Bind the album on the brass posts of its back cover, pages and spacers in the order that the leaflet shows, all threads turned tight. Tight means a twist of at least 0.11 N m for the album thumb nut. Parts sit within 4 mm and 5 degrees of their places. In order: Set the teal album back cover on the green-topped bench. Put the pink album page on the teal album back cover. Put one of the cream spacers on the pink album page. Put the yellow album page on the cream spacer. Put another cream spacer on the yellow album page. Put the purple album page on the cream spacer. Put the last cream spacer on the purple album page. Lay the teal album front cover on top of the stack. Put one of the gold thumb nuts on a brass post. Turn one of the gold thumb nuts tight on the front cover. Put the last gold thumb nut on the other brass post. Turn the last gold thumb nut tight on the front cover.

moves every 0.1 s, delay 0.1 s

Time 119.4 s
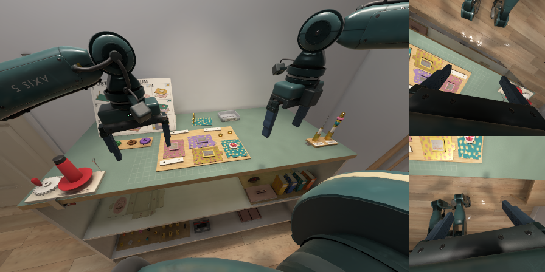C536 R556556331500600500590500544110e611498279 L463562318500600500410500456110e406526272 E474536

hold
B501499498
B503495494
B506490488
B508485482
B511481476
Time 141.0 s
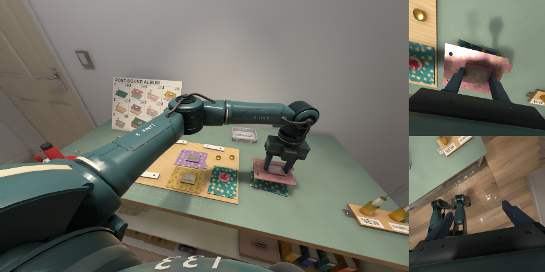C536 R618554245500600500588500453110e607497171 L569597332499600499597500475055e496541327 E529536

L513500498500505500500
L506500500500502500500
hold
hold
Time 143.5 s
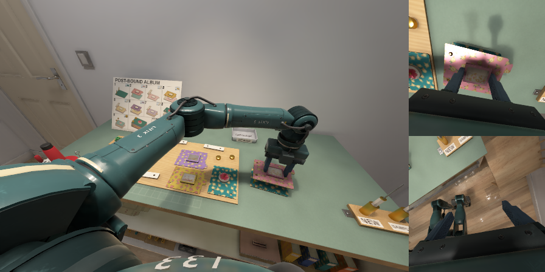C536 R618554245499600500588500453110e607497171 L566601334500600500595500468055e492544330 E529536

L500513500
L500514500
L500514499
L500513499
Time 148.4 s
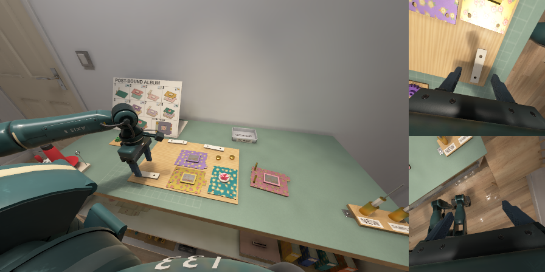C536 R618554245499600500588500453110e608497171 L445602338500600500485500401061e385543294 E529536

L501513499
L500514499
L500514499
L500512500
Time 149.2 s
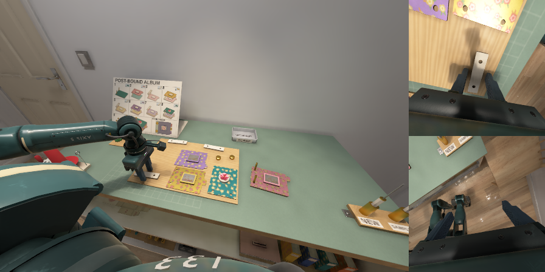C536 R618554245500600500588500453110e608497170 L445611338500600500485500401040e385543295 E529536

hold
hold
L500500500500500500460
hold
hold
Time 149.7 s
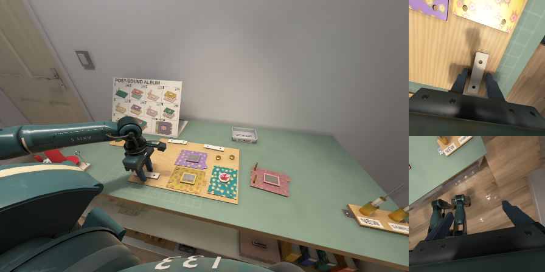C536 R618554245499600500588500453110e608497171 L445611338500600500485500401033e385543295 E529536

hold
hold
hold
L500495500
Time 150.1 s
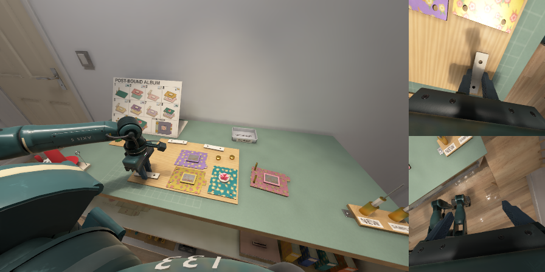C536 R618554245499600500588500453110e608497170 L445611338500600500485500401023e385543295 E529536

L500488500
L503478500500499500500
L509470500500497500500
L519472501500492500500
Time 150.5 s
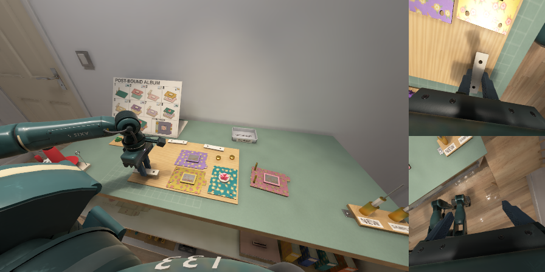C536 R618554245500600500588500453110e608497171 L447603338500600500487500401023e385543295 E529536

L531481502500486500500
L540491503499482500500
L543496503500481500500
Re500500501 L543500502500480500500e529497537
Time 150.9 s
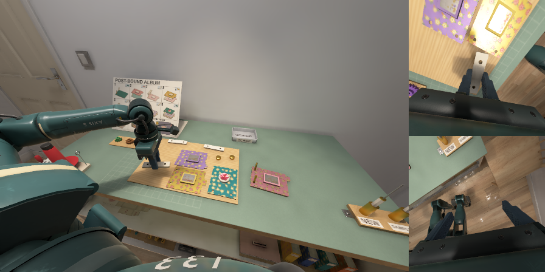C536 R618554246500600500588500453110e608497171 L462598339500600500510500401023e394543308 E529536

L543500502500480500500
L544500503500480500500
L544501502500481500500
L543500503501481500500
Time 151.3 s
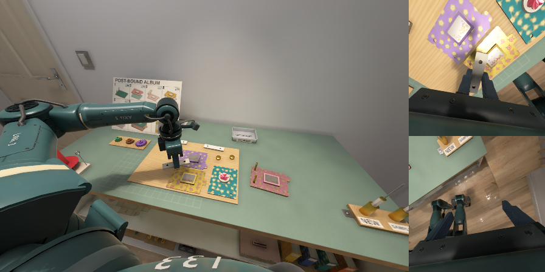C536 R618554245500600500588500453110e607497171 L478598340500600500535500406023e404542319 E529536

L543500503501481499500
L543500502500481499500
L544500502500480500500
L544500503500480500500
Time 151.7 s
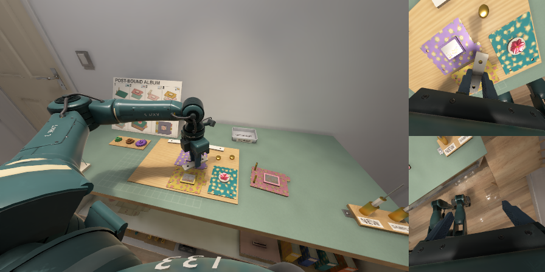C536 R618554245500600500588500453110e607497171 L498598342500600500562500422023e424542333 E529536

L544500503501481500500e540496514
L543500502501481499500
L543499502501481499500
L542500503500481500500
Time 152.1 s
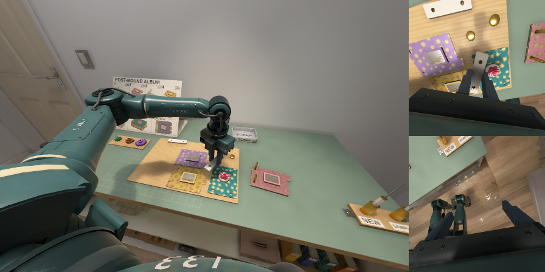C536 R618553245500600500588500453110e607497171 L517597343500600500581500442023e442540338 E529536

L542500503500481500500
L538500502500483500500
L530500501500487499500
L520500501500491499500
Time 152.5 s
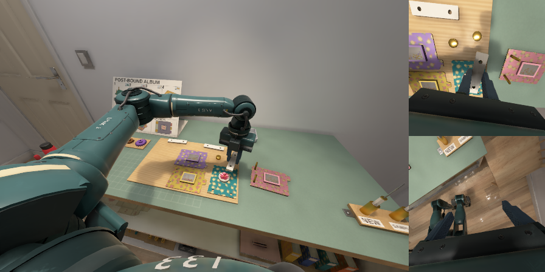C536 R618554245500600500588500453110e607497171 L532597344500600500593500463023e458540339 E529536

L511500501501495500500
L504500501501498500500
L501500500
L500500500
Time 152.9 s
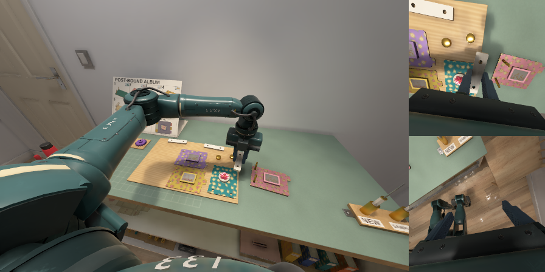C536 R618554245500600500588500453110e607497171 L535597344500600500595500468023e460540339 E529536

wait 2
L505500498
L510500496
L514500495
L517501494
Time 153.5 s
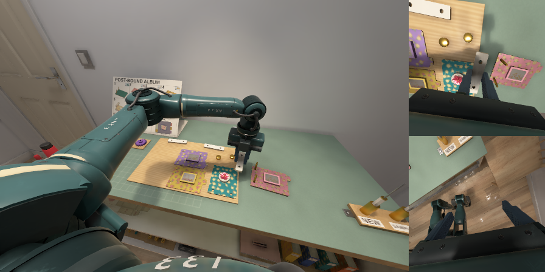C536 R618554245499600500588500453110e607497170 L538597343500600500595500467023e464540338 E529536

L518501494
L519502494
L519502494
L518502493
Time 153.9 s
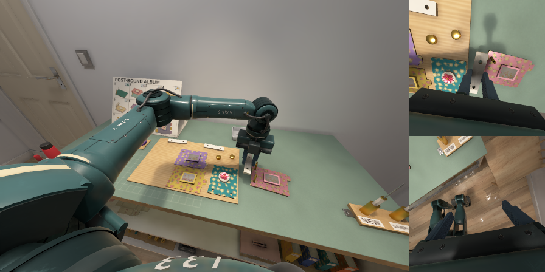C536 R618554245500600500588500453110e607497171 L545597341500600500595500468023e470541338 E529536

L515502494
L512502496
L507503498
L502504499
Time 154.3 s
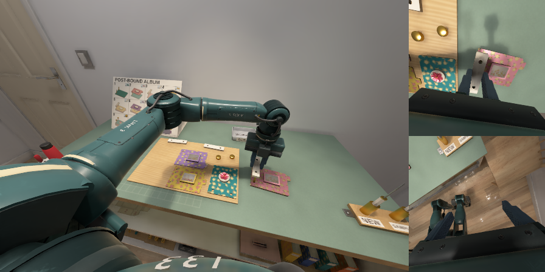C536 R618554246500600500588500453110e607497171 L552598339500600500595500467023e477541336 E529536

L500505500
L500505500
L500507500
L500510500
